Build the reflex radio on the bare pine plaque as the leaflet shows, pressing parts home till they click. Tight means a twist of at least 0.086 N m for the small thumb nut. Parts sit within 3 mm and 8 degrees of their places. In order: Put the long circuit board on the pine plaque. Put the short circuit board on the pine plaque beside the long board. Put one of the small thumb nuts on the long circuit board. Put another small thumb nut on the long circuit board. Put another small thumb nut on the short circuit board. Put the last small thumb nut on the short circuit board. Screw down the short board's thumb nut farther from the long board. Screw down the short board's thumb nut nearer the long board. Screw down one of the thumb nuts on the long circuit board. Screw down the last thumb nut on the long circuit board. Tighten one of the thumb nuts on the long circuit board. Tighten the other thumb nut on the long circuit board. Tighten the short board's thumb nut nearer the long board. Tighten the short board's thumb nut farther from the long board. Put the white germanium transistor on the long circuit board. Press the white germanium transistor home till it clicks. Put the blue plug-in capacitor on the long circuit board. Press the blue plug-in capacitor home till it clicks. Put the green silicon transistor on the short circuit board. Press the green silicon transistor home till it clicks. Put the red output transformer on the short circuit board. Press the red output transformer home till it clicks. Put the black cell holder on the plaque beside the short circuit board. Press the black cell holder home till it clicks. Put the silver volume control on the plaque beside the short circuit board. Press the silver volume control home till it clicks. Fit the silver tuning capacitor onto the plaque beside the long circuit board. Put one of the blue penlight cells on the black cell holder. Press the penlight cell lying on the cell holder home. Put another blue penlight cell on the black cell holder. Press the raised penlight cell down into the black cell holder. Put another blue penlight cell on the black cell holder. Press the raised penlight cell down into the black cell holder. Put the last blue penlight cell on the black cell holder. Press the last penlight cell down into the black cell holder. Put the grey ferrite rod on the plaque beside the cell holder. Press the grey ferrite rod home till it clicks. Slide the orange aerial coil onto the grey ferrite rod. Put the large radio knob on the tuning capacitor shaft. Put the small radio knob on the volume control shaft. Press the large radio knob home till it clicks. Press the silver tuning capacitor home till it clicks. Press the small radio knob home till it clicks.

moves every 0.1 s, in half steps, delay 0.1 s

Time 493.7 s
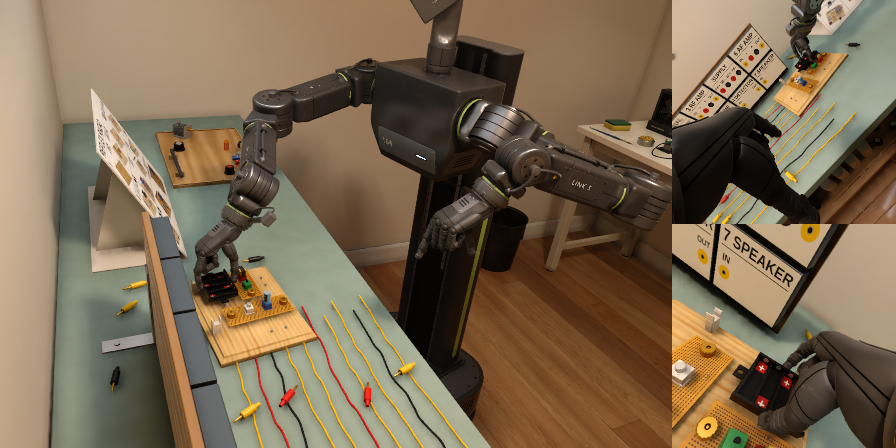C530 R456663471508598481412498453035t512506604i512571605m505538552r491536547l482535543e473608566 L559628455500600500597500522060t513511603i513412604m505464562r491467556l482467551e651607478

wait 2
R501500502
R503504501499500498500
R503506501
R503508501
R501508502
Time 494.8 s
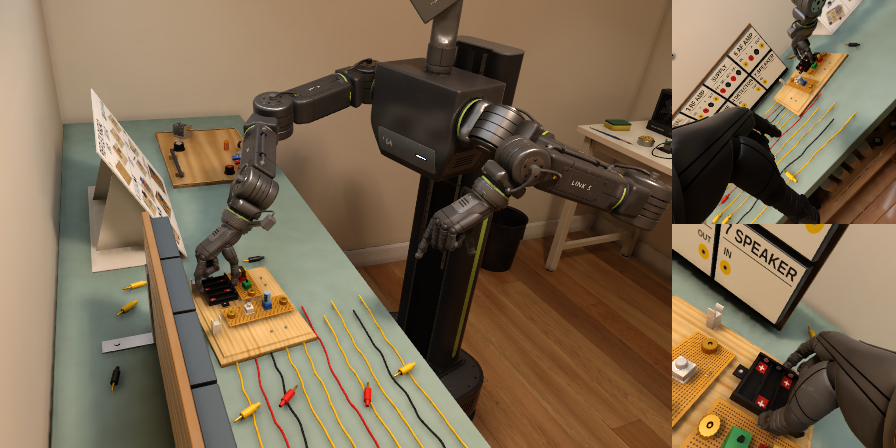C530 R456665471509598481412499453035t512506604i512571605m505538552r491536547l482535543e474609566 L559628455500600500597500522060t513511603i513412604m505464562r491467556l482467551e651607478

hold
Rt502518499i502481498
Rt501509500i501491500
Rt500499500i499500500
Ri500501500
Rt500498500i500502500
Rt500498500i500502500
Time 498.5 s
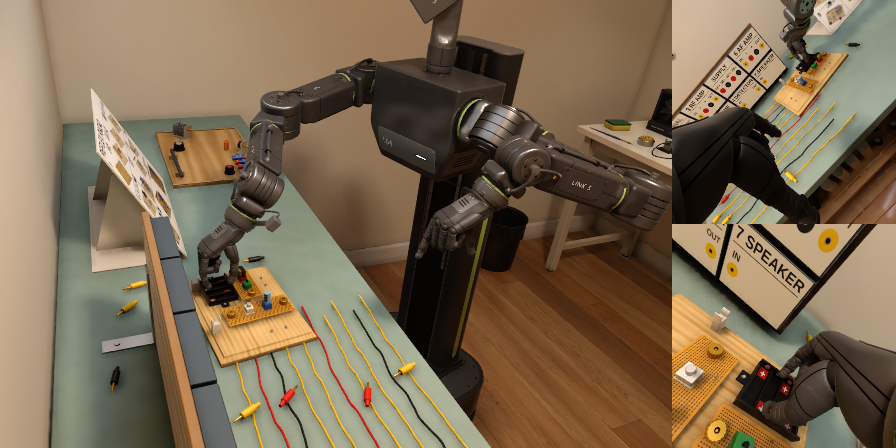C530 R457661469505599490412500453014t512519605i512556606m505536562r492534555l482532550e478607561 L559628455500600500597500522060t513511603i513412604m505464562r491467556l482467551e651607478

Rt501510498i502488497m500500499
Rt500499500i500498500m500501500
Rt500502500m500501500
Rt501515495i502487494m500500499r500500499l500501499
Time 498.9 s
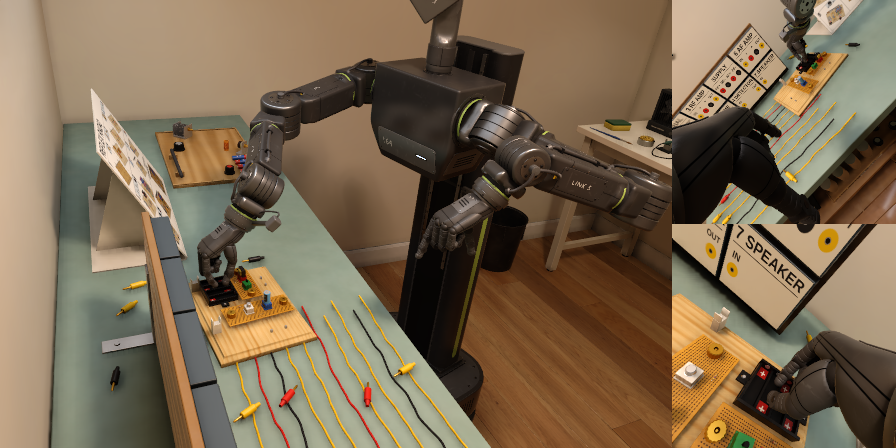C530 R457661469505599490412500453001t513528604i514547604m505537562r492534555l482532550e478607561 L559628455500600500597500522060t513511603i513412604m505464562r491467556l482467551e651607478

R501504502t500500501i500502500m500499500r500500501l500501500
R501512502502502499500t500499501
R502518504m500500501r500500501l500500501
R502522504e511522495
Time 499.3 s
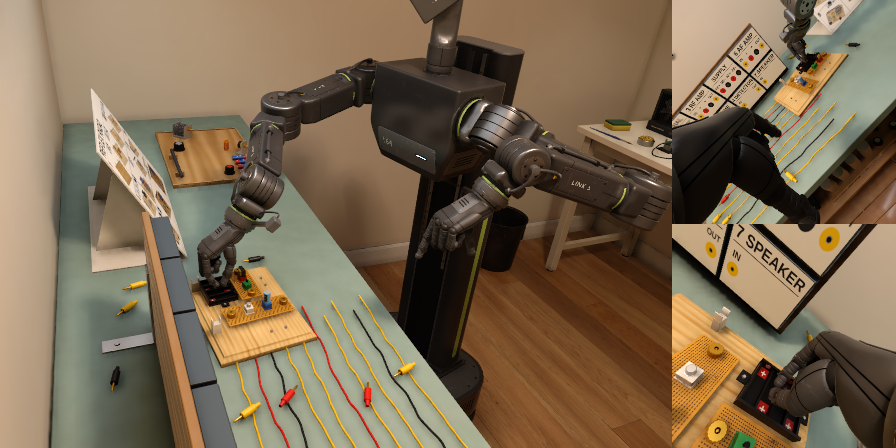C530 R457662469505599490412500453000t513530604i514547604m505536562r492534555l482533550e479607560 L559628455500600500597500522060t513511603i513412604m505464562r491467556l482467551e651607478

R500524504501500502500e510528497
R502526504e511530499
R501526502
R501528502
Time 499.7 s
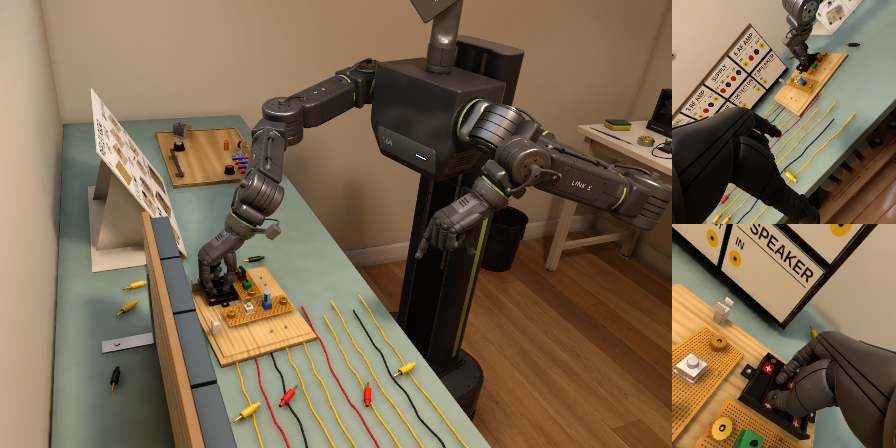C530 R457665469505599491411500454003t513528605i513551605m505537563r492534556l482533550e480610560 L559628455500600500597500522060t513511603i513412604m505464562r491467556l482467551e651607478

R501530502t500499500i500499500
R501530502
R500522500
R499510503
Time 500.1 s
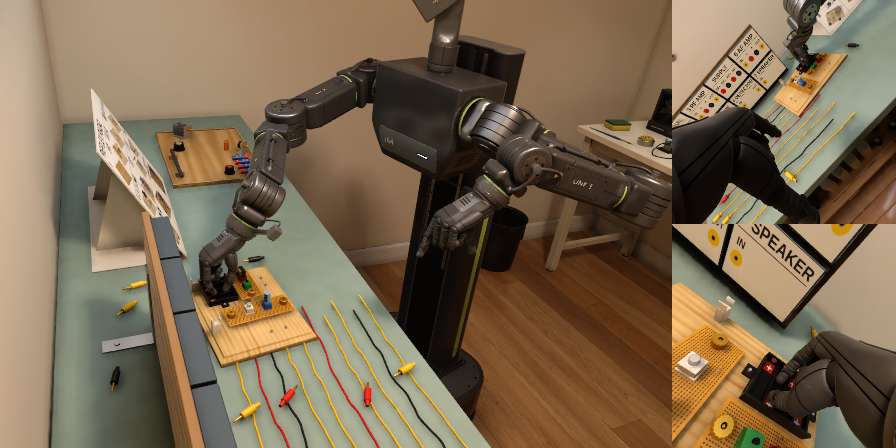C530 R458666469504599490411499454003t512528604i513551605m505537563r492534556l482533550e481612559 L560628456500600500597500522060t513511603i513412604m505464562r491467556l482467551e650607478

R499498503
R499488503
R501476502
R502466504
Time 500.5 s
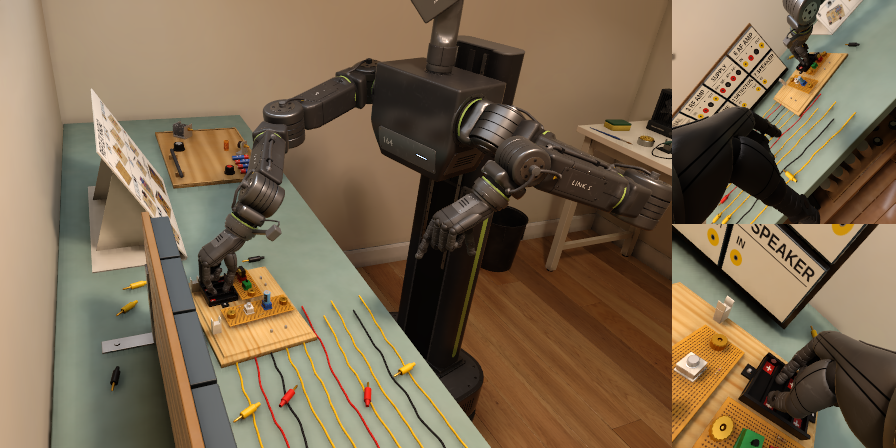C530 R457666469505599491411500453003t512528604i513550605m505537563r492534556l482533550e480611560 L559629455500600500597500522060t513511603i513412604m505464562r491467556l482467551e650607478

R503466505
hold
hold
hold
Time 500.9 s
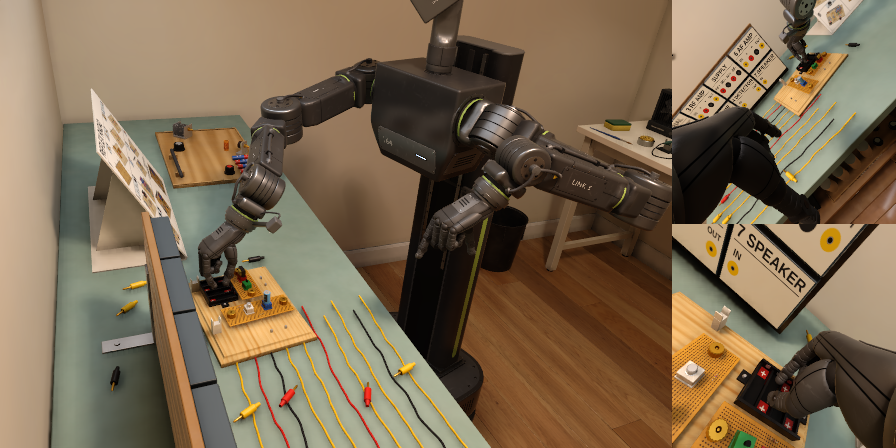C530 R458661469504599491411500454003t512528604i513550605m505537563r492534556l482533550e479609560 L559628455500600500597500523060t513511603i513412604m505464562r491467556l482467551e651607478

hold
hold
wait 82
R495474522500498500500t500496500i499504500
R488454548500496500500t500491500i499510500
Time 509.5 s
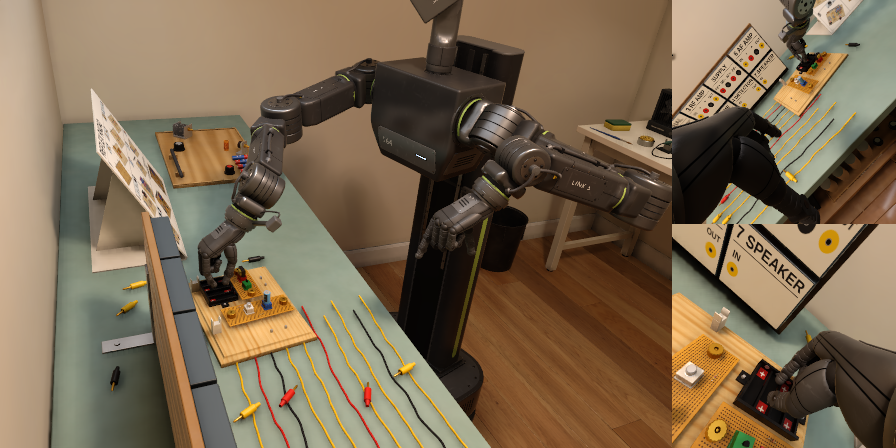C530 R457661469505599491411500453003t512528604i513550605m505537563r492534556l482533550e478609561 L559628455500600500597500522060t513511603i513412604m505464562r491467556l482467551e651607478

R479450593500490500500t500489500i499512500e419472593
R469462631501486502500i500509500e405476629
R462478659501484502500e406484658
R462486672503482501500e419488671
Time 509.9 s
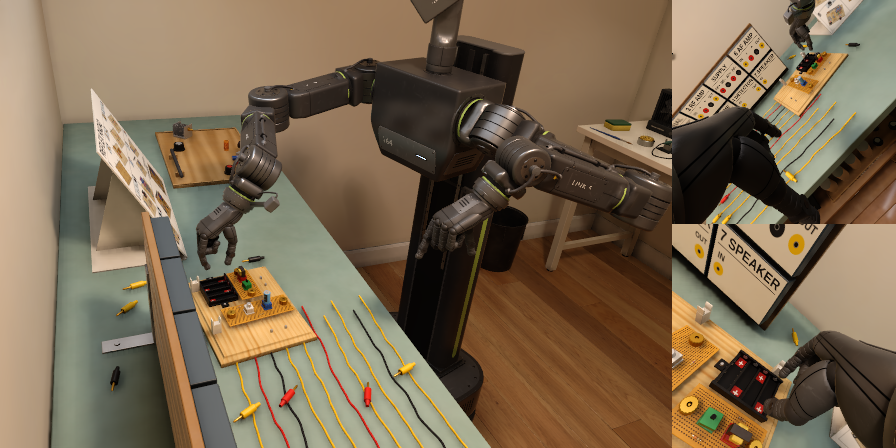C530 R454655483504600491414499449019t512517605i513562605m505537563r492534556l482533550e465605578 L559628455500600500597500522060t513511603i513412604m505464562r491467556l482467551e651607478

R462488677503482501500e437490676
R462490677503482501500e455488676
R462490677504482503500e472486679
R463492679504482503500e489484682
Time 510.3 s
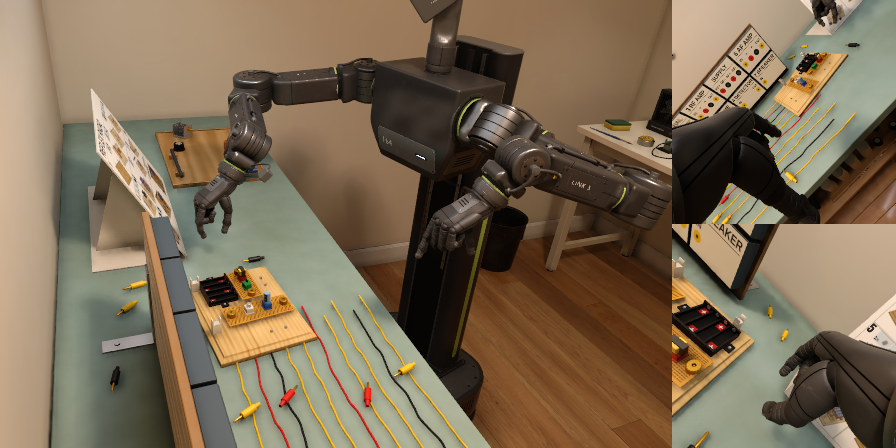C530 R447653509503600492419498441021t512516604i513562605m505537563r492534556l482533550e456603606 L559628455500600500597500522060t513511603i513412604m505464562r491467556l482467551e651607478

R466492680505482502500
R468492680504482500500
R472492679503482501500
R476494679503482501500
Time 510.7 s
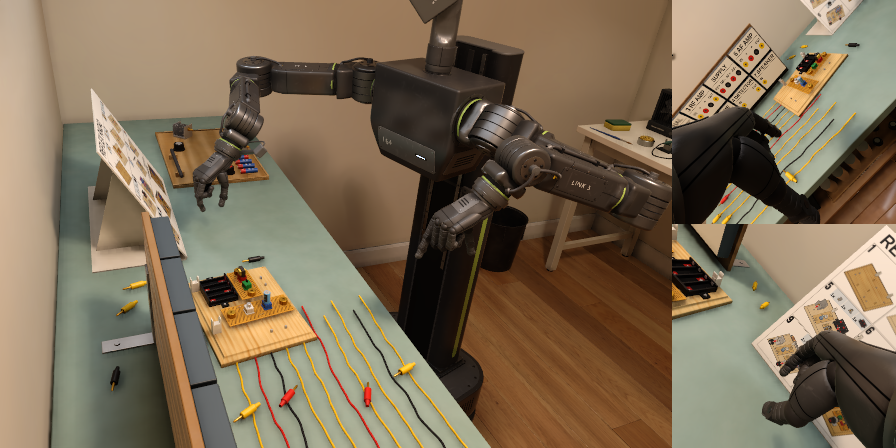C530 R442652533502600494424498435021t512516605i513563605m505537563r492534556l482533550e456602628 L559628455500600500597500522060t513511603i513412604m505464562r491467556l482467551e651607478

R484494680503482501500
R488496680503482501500
R493496682503484501500
R497498680503484501500
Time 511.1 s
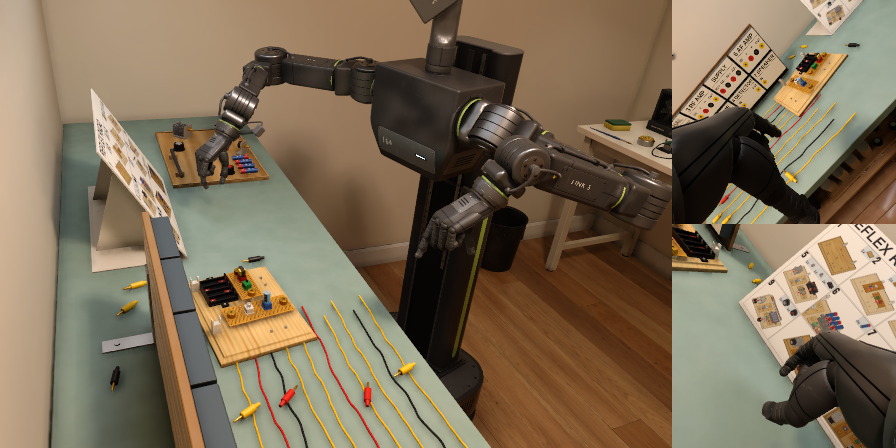C530 R439651561502600495431498428021t512516605i513563605m505537563r492534556l482533550e466600655 L559628455500600500597500522060t513511603i513412604m505464562r491467556l482467551e651607478

R502498680503484501500
R504498681503484501500
R507498682503484501500e632486596
R509498681503484501500e632492578
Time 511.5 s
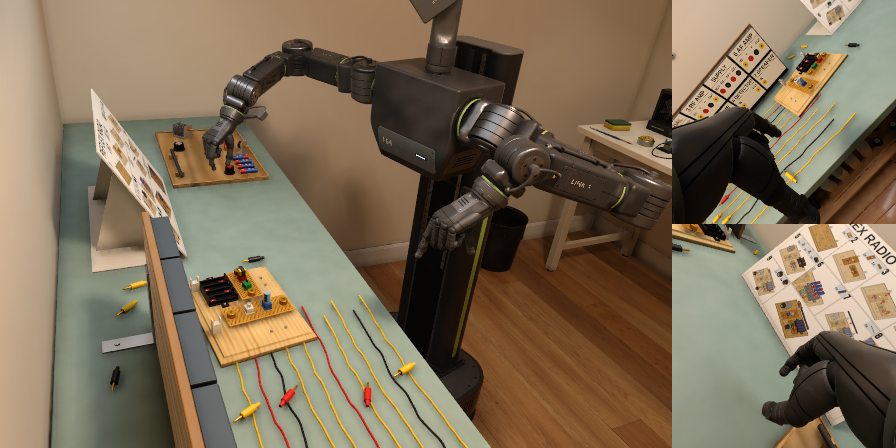C530 R438651589502600496438498422021t512516605i513563605m505537563r492534556l482533550e485598676 L559628455500600500597500522060t513511603i513412604m505464562r491467556l482467551e651607478

R510498680503484501500e627498563
R510498680503484501500e618502549
R510498680503484501500e607510536
R510498680503484501500e596514528
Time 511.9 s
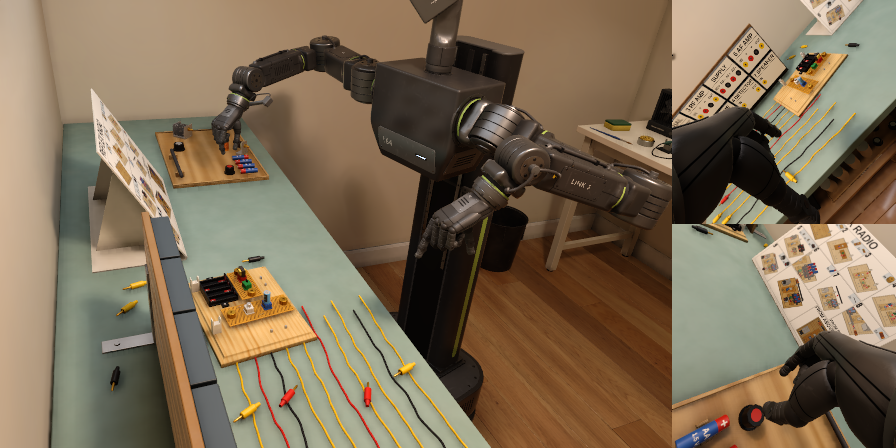C530 R439651617501600498445499417021t512516605i513563605m505537563r492534556l482533550e505597687 L559628455500600500597500522060t513511603i513412604m505464562r491467556l482467551e650607478

R512500674501484502500e580522518
R511504664501486502500
R510518633501488502500
R507532601503490501500
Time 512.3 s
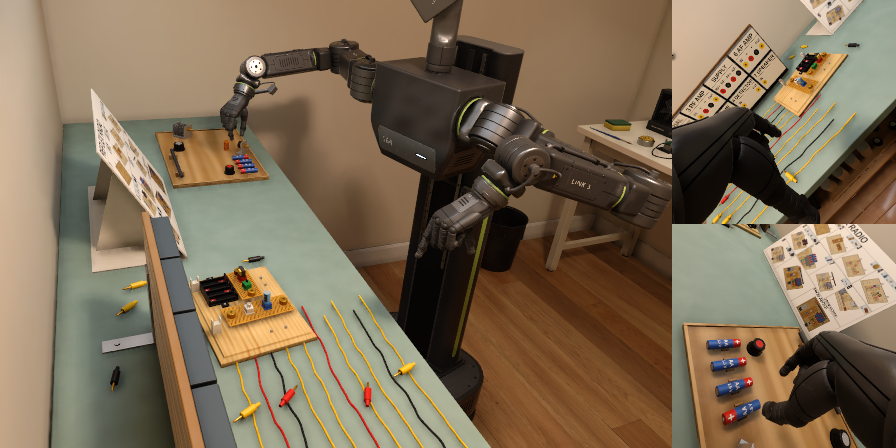C530 R440651644500600499452499412021t512516605i513563605m505537563r492534556l482533550e518600691 L559628455500600500597500522060t513511603i513412604m505464562r491467556l482467551e651607478

R505530560
R502518532
hold
hold
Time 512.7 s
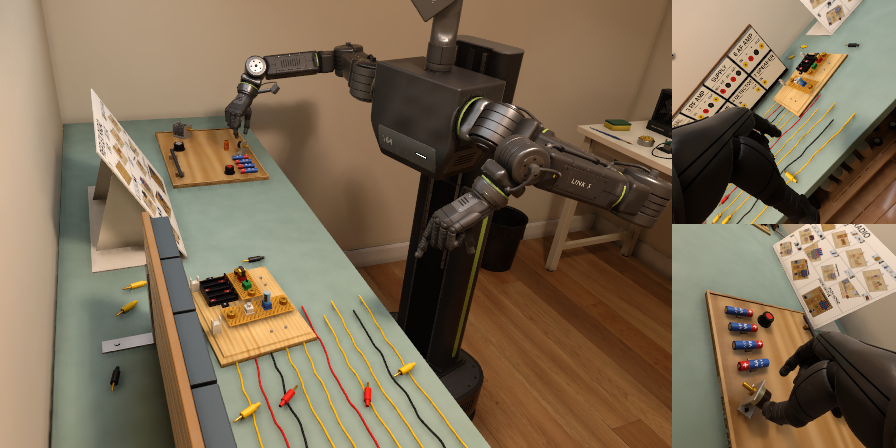C530 R441655657500600499455499410021t512516605i513563605m505537563r492534556l482533550e521602691 L559628455500600500597500522060t513511603i513412604m505464562r491467556l482467551e651606478

hold
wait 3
R499500498
R498500496
hold
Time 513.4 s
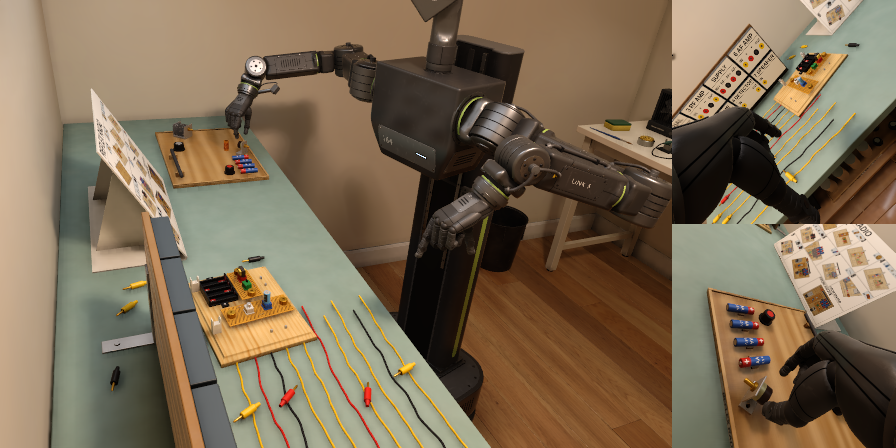C530 R441655657500600500455500410021t512516605i513563605m505537563r492534556l482533550e521601691 L559628455500600500597500522060t513511603i513412604m505464562r491467556l482467551e651606478

hold
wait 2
R502500499
R502512499500502500500
R504524498
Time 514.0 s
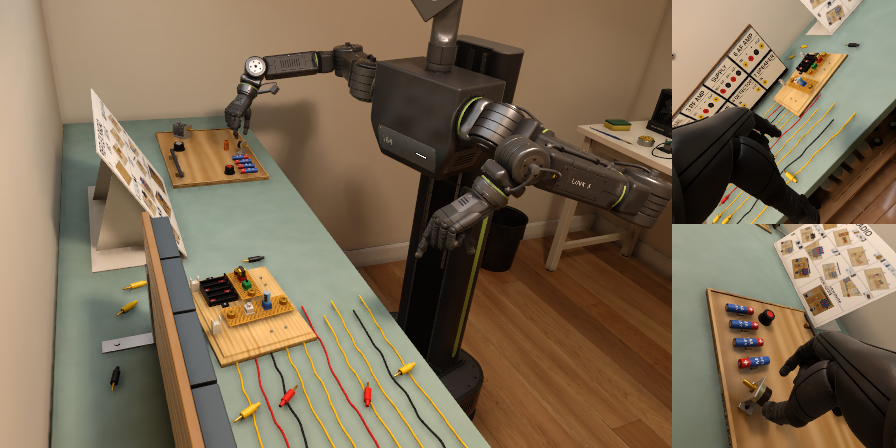C530 R441655657500600500455500410021t512516605i513563605m505537563r492534556l482533550e521601691 L559628455500600500597500522060t513511603i513412604m505464562r491467556l482467551e651606478

R504530498
R502532499
R503532501
R503530501
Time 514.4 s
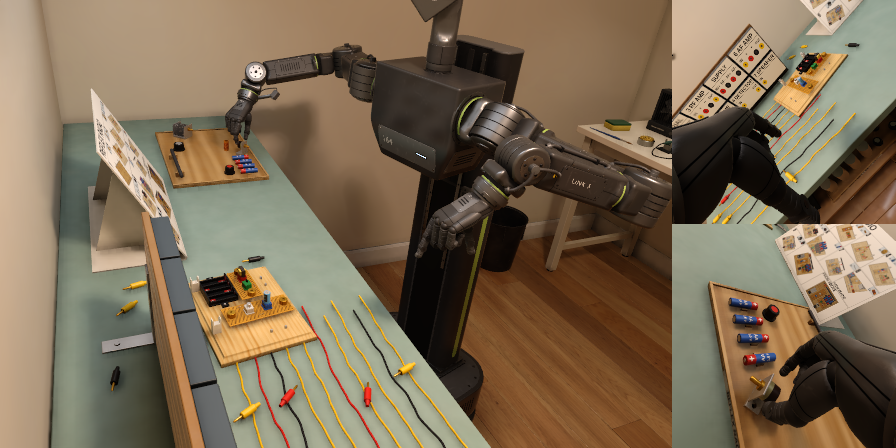C530 R441660657500600500455500411021t512516605i513563605m505537563r492534556l482533550e520602691 L559628455500600500597500522060t513511603i513412604m505464562r491467556l482467551e651606478

R501522502
hold
R500504500
hold
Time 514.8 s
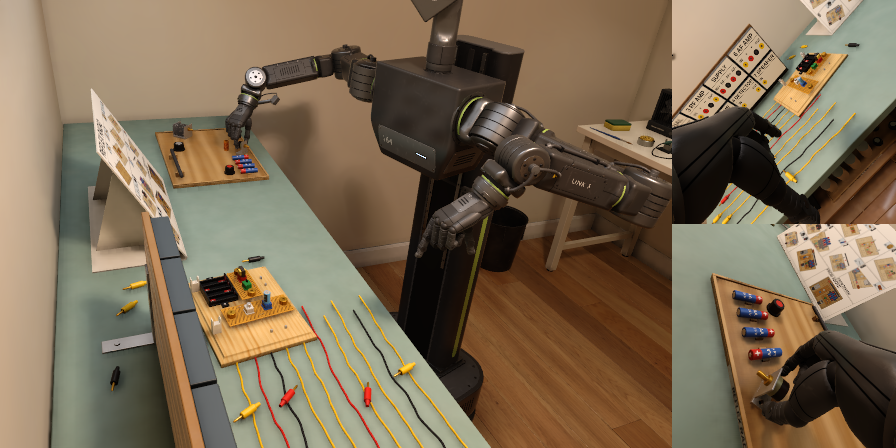C530 R441663657500600500455500411021t512516605i513563605m505537563r492534556l482533550e520603691 L559628455500600500597500522060t513511603i513412604m505464562r491467556l482467551e651606478

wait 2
Rt500503500i500497500
Rt500506500i500495500
hold
Rt500505500i500495500
Rt500504500i500495500
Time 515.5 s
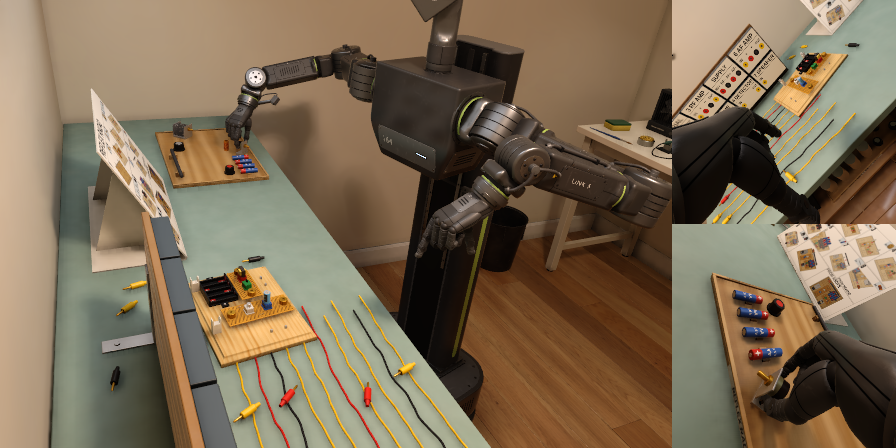C530 R441663657500600500455500411014t512521605i513559605m505537563r492534556l482533550e520603691 L559628455500600500597500522060t513511603i513412604m505464562r491467556l482467551e651606478

Rt500504500i500495500
Rt501500500i500499500
Rt501507498i501492498m500500499r500500499l500500499
Rt501515495i502485495m500500497r500500497l500500498
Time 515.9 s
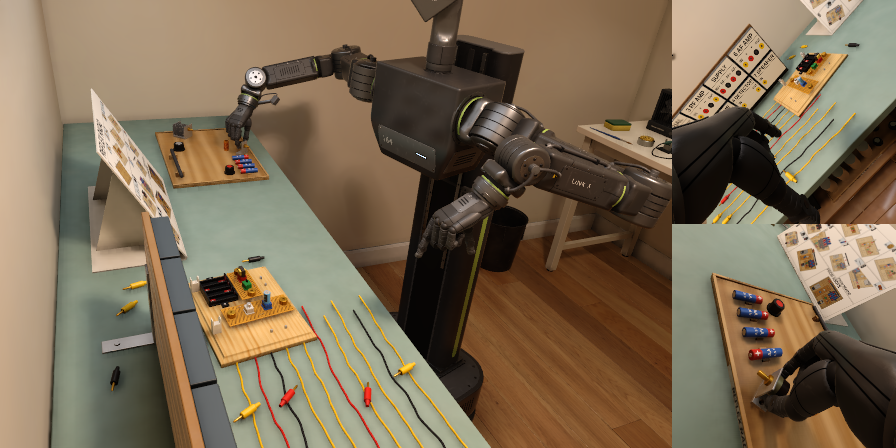C530 R441663657500600500455500411011t513523605i513556606m505537563r492534556l482533550e520603691 L559628455500600500597500522060t513511603i513412604m505464562r491467556l482467551e651606478

Rt502520493i503481493l501500498
Ri503481493m500500497l501500498
R502494499t502520493i504480492m500500497r500500498l501500498
R502488499r500500498
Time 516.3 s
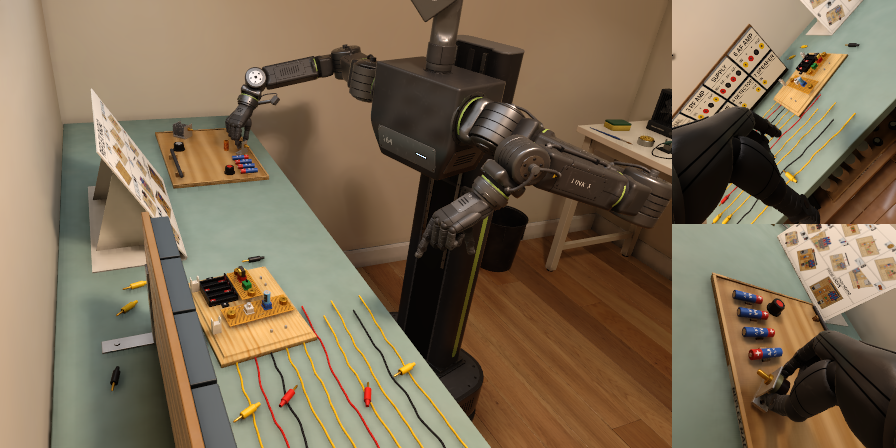C530 R441664657500600500455500411008t513525604i513554605m505537559r492534553l482533548e520603691 L559628455500600500597500522060t513511603i513412604m505464562r491467556l482467551e651606478

R502466499i503479492m500500497r500500498l500500498
R500448500t503521493r500500498l500500498
R500452500i498479491m500500497r500500498
Rt507521492r500500498l500501498
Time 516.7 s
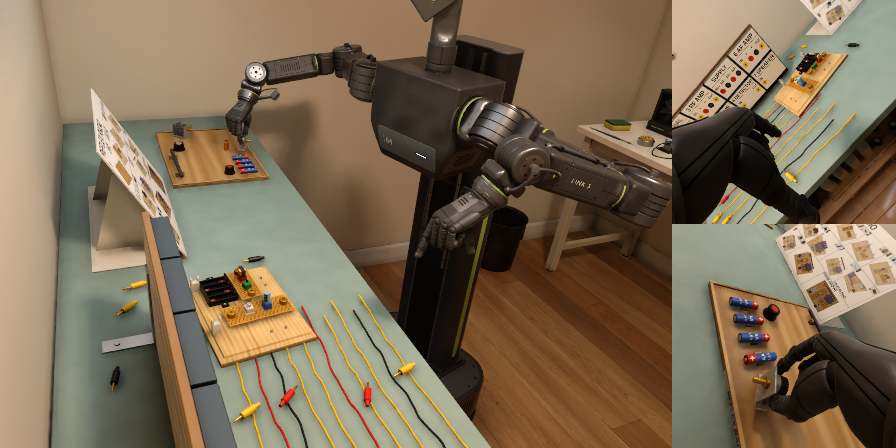C530 R441658657500600500455500411006t510526604i521553605m505537556r492534551l482533546e521602691 L559628455500600500597500522060t513511603i513412604m505464562r491467556l482467551e651606478

hold
Rt508521492i501480492m500501498r500501498l500501498
hold
hold
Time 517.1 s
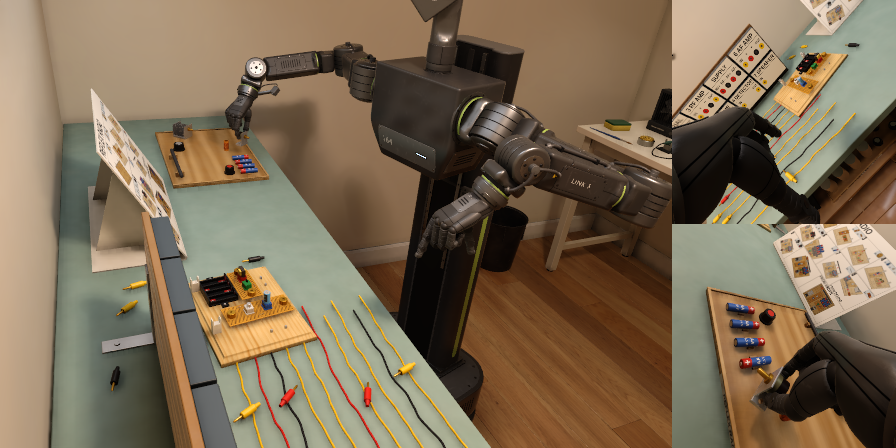C530 R441656657500600500455500411008t515525604i513553605m505537554r492534548l482534544e521601691 L559628455500600500597500522060t513511603i513412604m505464562r491467556l482467551e651606478

Rt500521492r500501499l500501499
hold
hold
hold
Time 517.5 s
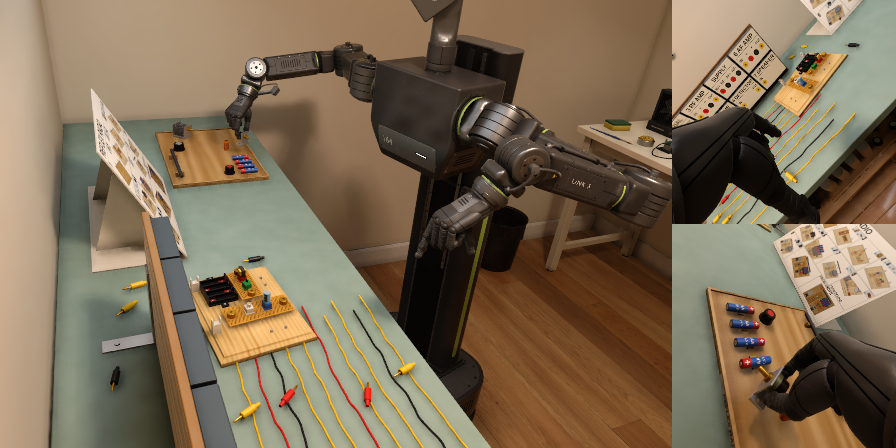C530 R441656657500600500455500411008t516525604i513554605m505538553r492535547l482535543e521601691 L559628455500600500597500522060t513511603i513412604m505464562r491467556l482467551e651606478

hold
hold
Rt499521492r499501500
hold
hold
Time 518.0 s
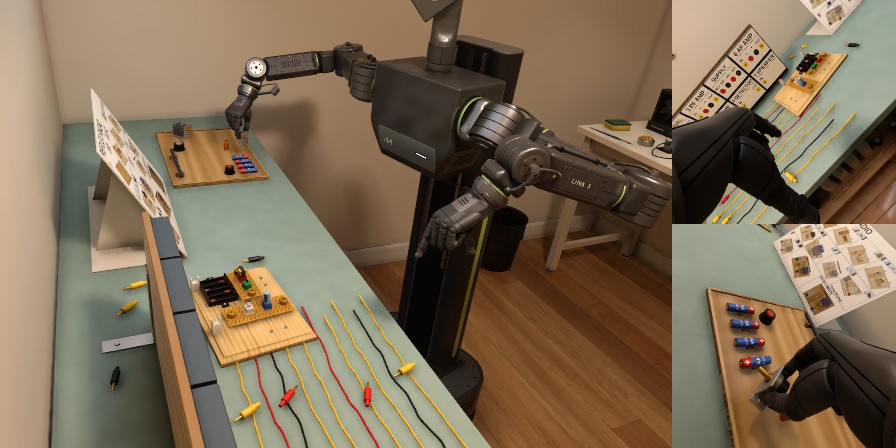C530 R441656657500600500455500411008t515525604i513554605m505538553r492535547l482535543e521601691 L559628455500600500597500522060t513511603i513412604m505464562r491467556l482467551e651606478

hold
hold
hold
hold
hold
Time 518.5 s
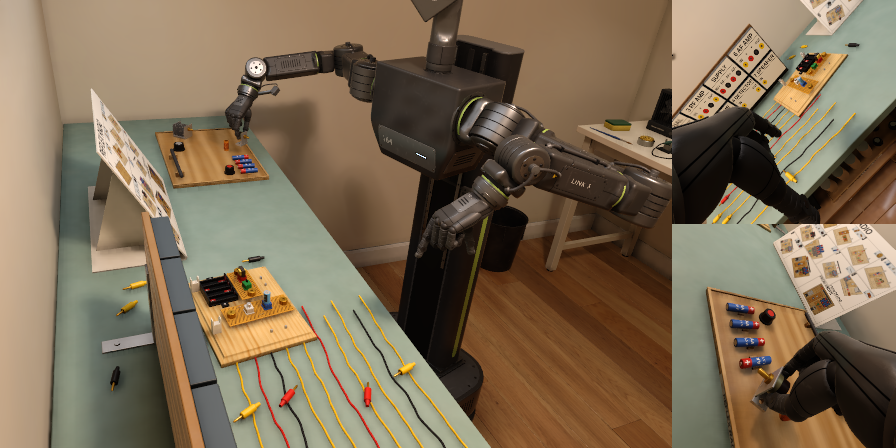C530 R441656657500600500455500411008t513525604i513554605m505538553r491536547l482535543e521601691 L559628455500600500597500522060t513511603i513412604m505464562r491467556l482467551e651606478

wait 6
R508490467500496500500
R515484430500490500500
R524484386500482500500t500521492i504479491
R530490356500478500500e466492494
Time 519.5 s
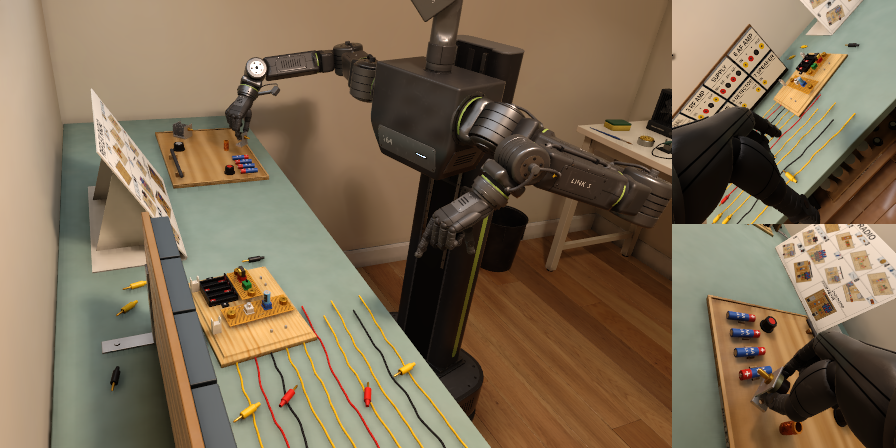C530 R443654649500600500458500409008t513525604i513554605m505538553r491536547l482535543e520600691 L559628455500600500597500523060t513511603i513412604m505464562r491467556l482467551e651606478

R534496338499476498500e448494490
R535498331499474498500e432496484
R536500329497474499500t505520493
R536500329497472499500
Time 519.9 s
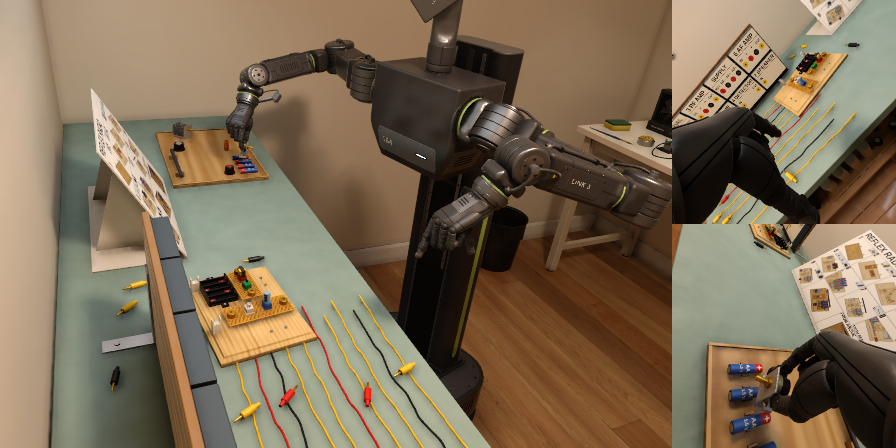C530 R447654626501600501469501405007t508526604i516553605m505538553r491536547l482535543e514599690 L559628455500600500597500523060t513511603i513412604m505464562r491467556l482467551e651607478

R538500328497474499500t507520493
R537498326497474499500
R537498326497474499500
R537500326497472499500t507521493i500479492
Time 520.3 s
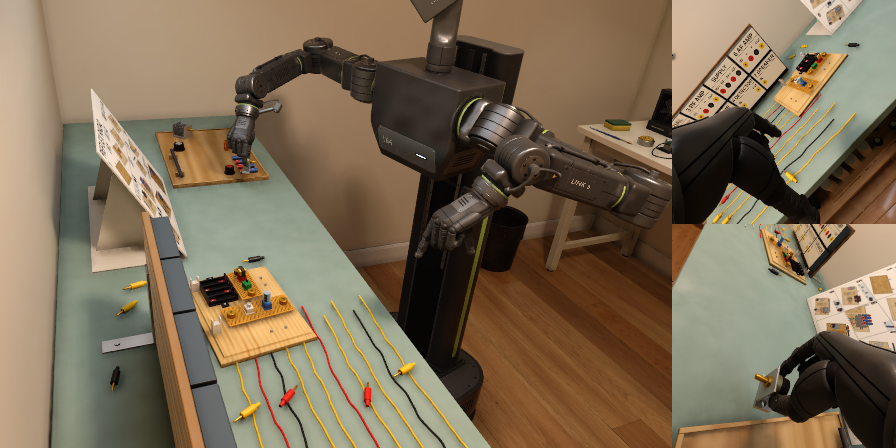C530 R453654599501600501483501401008t510525604i516553605m505538553r491536547l482535543e498598684 L559628455500600500597500523060t513511603i513412604m505464562r491467556l482467551e650607478

R537500326497472499500
R538500328497474499500
R538498328497474499500e381506367
R537498326496474500500e393502354
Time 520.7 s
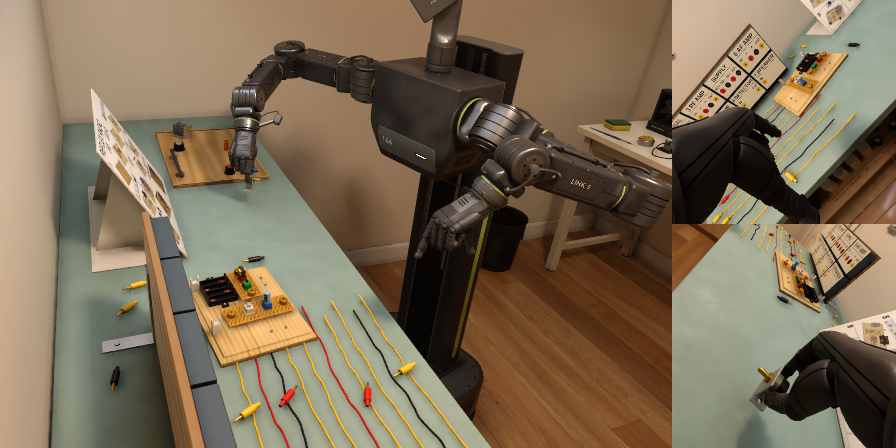C530 R459655569502600500500500400008t515525604i513554605m505538553r491536547l482535543e472599664 L559628455500600500597500523060t513511603i513412604m505464562r491467556l482467551e650607478

R537498326496474500500t501521492
R537498326497474499500
R536498329497474499500
R536498329497474499500t500520492i504479491
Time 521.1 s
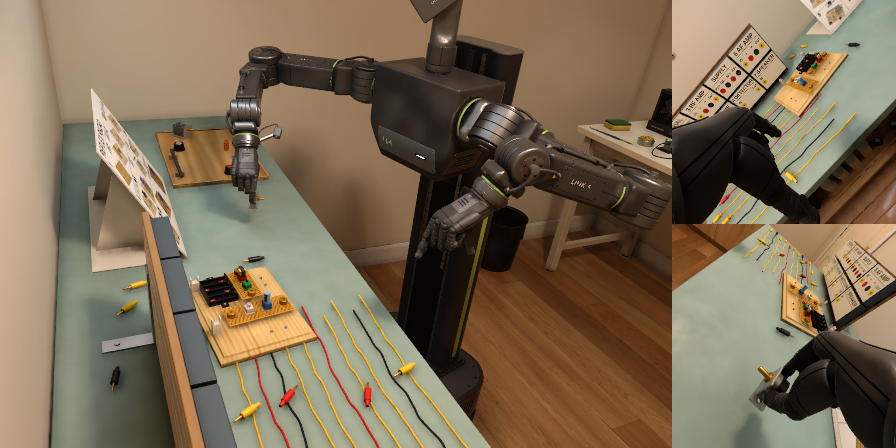C530 R465654542503600500514499401008t516525604i513554605m505538553r491536547l482535543e459600638 L559628455500600500597500523060t513511603i513412604m505464562r491467556l482467551e651607478

R538498328496474500500e471506323
R537500326496474500500
R537498326496474502500
R536498329496474502500
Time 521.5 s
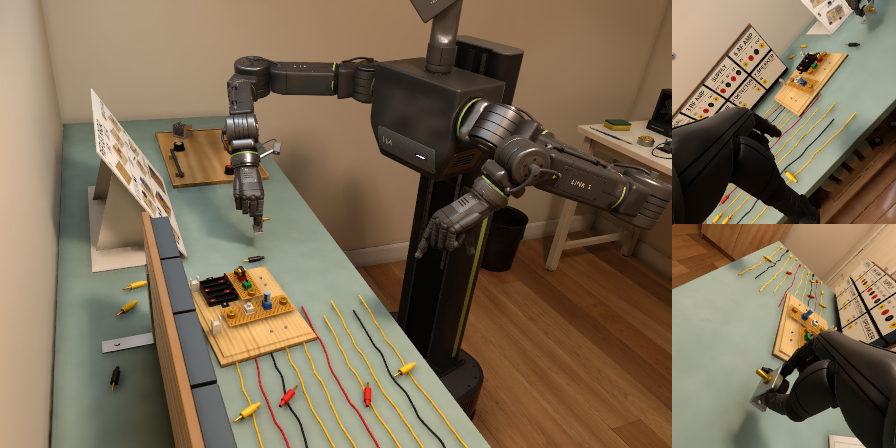C530 R470655518504600499527498404008t514525604i515553605m505538553r491536547l482535543e455601617 L559628455500600500597500523060t513511603i513412604m505464562r491467556l482467551e651607478

R535500331496474502500
R535504340496476500500e552522330
R529514368497480499500
R523524402497484499500
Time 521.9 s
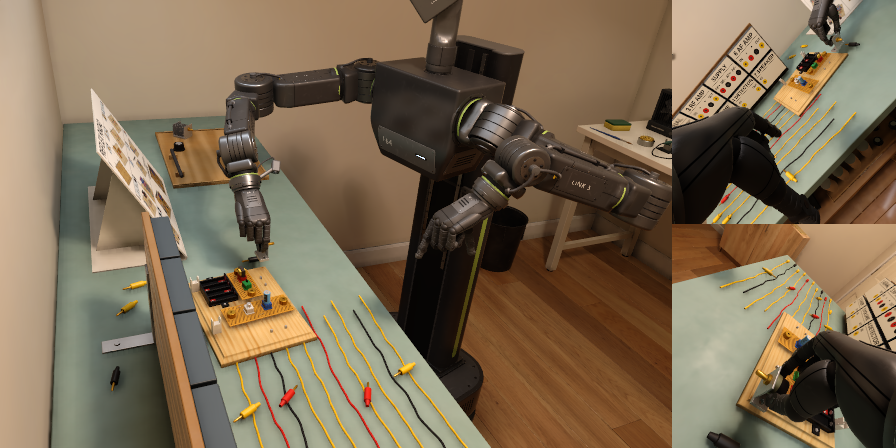C530 R475655492504600499540498408008t513525604i515553605m505538553r491536547l482535543e460604590 L559628455500600500597500523060t513511603i513412604m505464562r491467556l482467551e651607478

R514524442
R506514472496496502500
hold
hold
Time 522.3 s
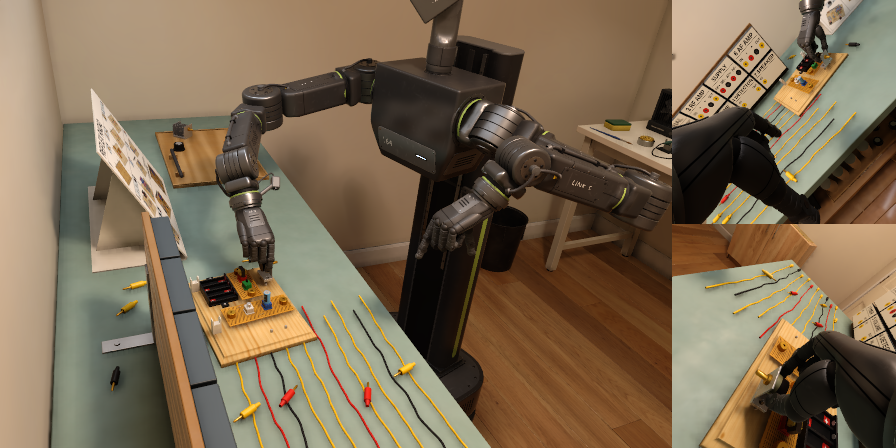C530 R477659482505600499545497411008t513525604i515553605m505538553r491536547l482535543e466608576 L559628455500600500597500523060t513511603i513412604m505464562r491467556l482467551e651607478

hold
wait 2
R499498503
R498498505
hold
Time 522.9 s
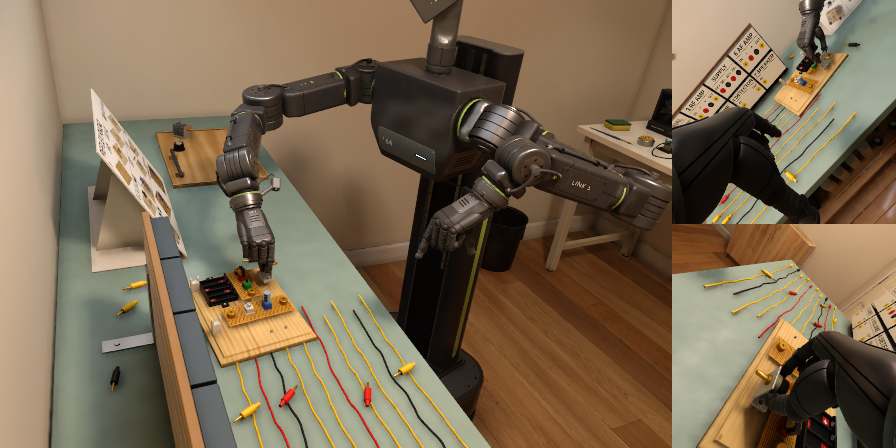C530 R477659482504600498545497411008t513525604i515553605m505538553r491536547l482535543e466608576 L559628455500600500597500523060t513511603i513412604m505464562r491467556l482467551e651607478

hold
Rt503522492
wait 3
R500492504498502501500
R498490505499504503500
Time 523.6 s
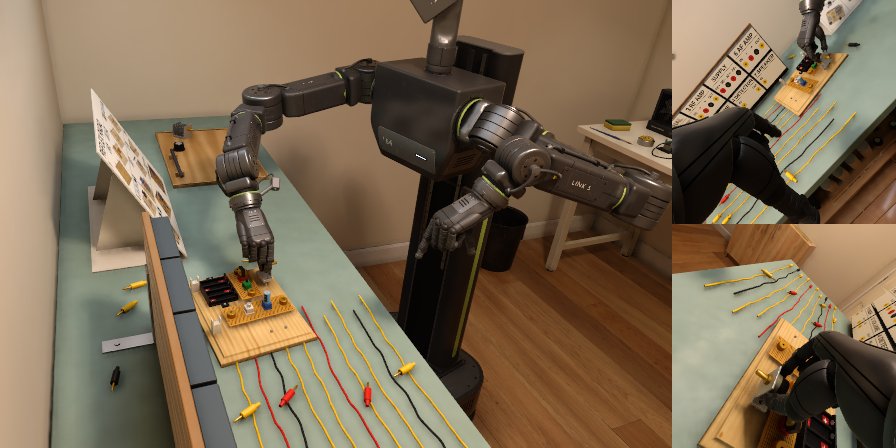C530 R477659482504600498545497411008t513525604i515553605m505538553r491536547l482535543e466608576 L559628455500600500597500522060t513511603i513412604m505464562r491467556l482467551e651607478

R498494505
R500504504498504501500
hold
hold
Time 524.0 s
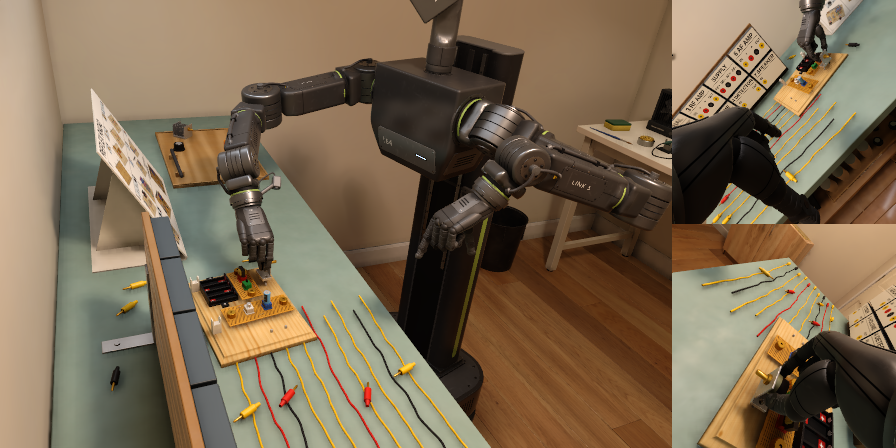C530 R477659482503600497543496410008t513525604i515553605m505538553r491536547l482535543e466607577 L559628455500600500597500522060t513511603i513412604m505464562r491467556l482467551e651607478

hold
hold
R499498503t504522492
R499500503
R499502503
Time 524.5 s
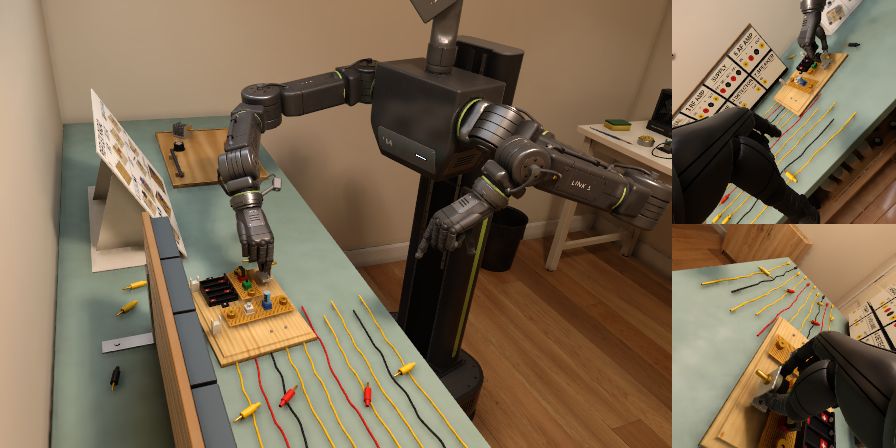C530 R477659482503600497542496410008t514525604i515553605m505538553r491536547l482535543e466607577 L559628455500600500597500522060t513511603i513412604m505464562r491467556l482467551e651607478

R499504503
R499506503501500502500
R501508502
R501508502
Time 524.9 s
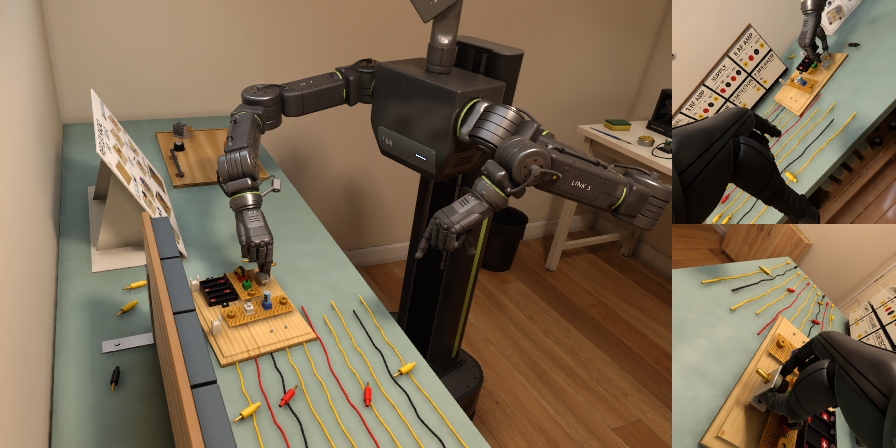C530 R477660482503600497542496410008t515525604i515553605m505538553r491536547l482535543e466608577 L559628455500600500597500522060t513511603i513412604m505464562r491467556l482467551e651607478

R501508502
hold
R500504504
hold
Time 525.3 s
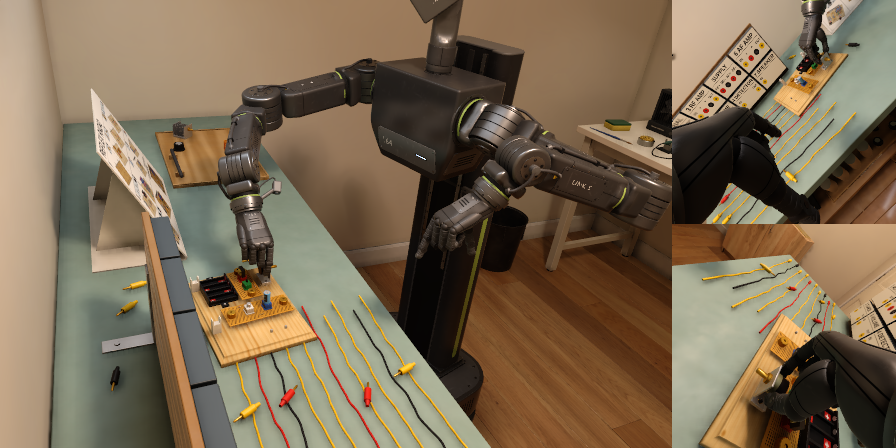C530 R477661482502600498542497410008t515525604i515553605m505538553r491536547l482535543e466608577 L559628455500600500597500522060t513511603i513412604m505464562r491467556l482467551e651607478

hold
hold
R499498503
R499492503
